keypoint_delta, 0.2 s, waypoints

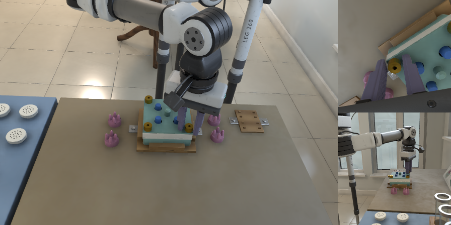R 78 423 400, 1 100 0, -94 1 34, 24. Base. Camera 489, 6 69 72, 100 -8 0

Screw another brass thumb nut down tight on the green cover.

R501500500487499526512499473 B500500500
